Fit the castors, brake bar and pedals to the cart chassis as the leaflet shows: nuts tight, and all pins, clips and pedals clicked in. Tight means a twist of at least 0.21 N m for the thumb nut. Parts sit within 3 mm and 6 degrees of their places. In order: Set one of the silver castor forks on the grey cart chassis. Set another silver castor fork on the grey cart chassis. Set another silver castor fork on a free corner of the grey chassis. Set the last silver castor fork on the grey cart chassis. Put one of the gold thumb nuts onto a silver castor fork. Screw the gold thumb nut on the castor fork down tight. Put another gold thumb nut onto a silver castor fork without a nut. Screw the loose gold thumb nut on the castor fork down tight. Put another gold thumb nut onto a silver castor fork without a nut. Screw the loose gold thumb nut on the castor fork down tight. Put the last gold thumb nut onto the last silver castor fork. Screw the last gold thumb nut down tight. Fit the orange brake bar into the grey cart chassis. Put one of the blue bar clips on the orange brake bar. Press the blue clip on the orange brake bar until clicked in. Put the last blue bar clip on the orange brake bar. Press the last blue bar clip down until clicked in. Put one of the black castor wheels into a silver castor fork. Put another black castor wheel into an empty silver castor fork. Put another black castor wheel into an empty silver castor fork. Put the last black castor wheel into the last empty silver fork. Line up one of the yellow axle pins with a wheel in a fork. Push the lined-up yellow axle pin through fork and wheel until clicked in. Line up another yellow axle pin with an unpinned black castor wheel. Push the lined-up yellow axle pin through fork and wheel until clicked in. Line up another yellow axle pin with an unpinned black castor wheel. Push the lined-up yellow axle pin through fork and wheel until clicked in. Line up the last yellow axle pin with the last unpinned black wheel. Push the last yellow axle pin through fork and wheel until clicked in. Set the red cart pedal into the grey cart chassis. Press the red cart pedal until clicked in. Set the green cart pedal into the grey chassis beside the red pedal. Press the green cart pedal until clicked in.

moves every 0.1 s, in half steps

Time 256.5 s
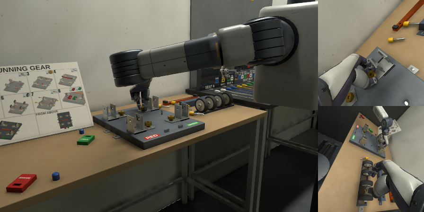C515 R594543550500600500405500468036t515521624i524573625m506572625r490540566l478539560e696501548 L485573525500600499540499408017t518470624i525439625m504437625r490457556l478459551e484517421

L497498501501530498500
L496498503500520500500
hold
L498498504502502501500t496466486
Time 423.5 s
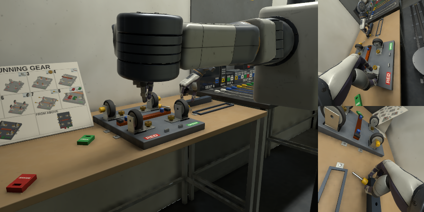C515 R541574559500600500403500475020t515523624i515571625m507543574r490540566l479539560e640494567 L494543446500600499474499403016t515475625i515432626m506457574r490460566l479461559e501501344

R495522497498512499500e485494499
R495532497e480498499
R498534499500504500500
R500528500
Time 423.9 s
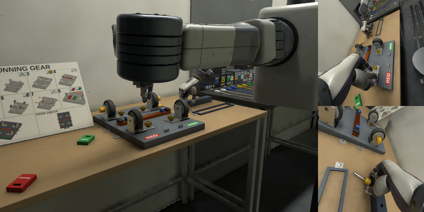C515 R540580558500600500402500480020t515523624i515571625m507543574r490540566l479539560e637494567 L494543446500600499474499403016t515475625i515432626m506457574r490460566l479461559e501502344

R500518500
R500510500
hold
hold
hold
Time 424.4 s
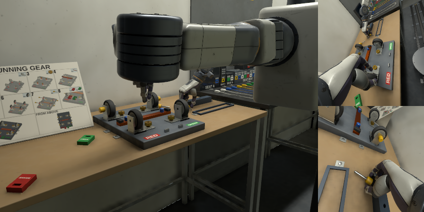C515 R540582558500600500402500480020t515523624i515571625m507543574r490540566l479539560e636495567 L494543446500600499474499403016t515475625i515432626m506457574r490460566l479461559e501502344

Rt500505500i500495500
hold
Rt500505500i500495500
Rt500504500i500495500
